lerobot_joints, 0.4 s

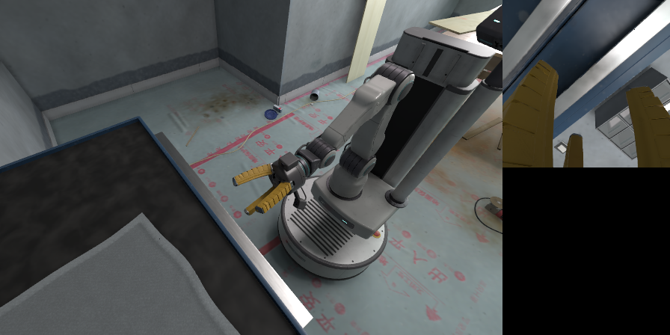R joints 1 3 122 -33 28, 590 -6 920, 100 -1 -4, 3 88 47, 76. Torso joints 121. Camera 770 229 1372, -42 -51 -75, -79 62 2
{"j1.pos": 0.7, "j2.pos": 2.8, "j3.pos": 122.4, "j4.pos": -33.0, "j5.pos": 28.4, "grip.pos": 76, "t1.pos": 121.5}

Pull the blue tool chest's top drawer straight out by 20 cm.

{"j1.pos": 0.0, "j2.pos": 6.2, "j3.pos": 121.1, "j4.pos": -39.2, "j5.pos": 29.8, "grip.pos": 75, "t1.pos": 121.5}
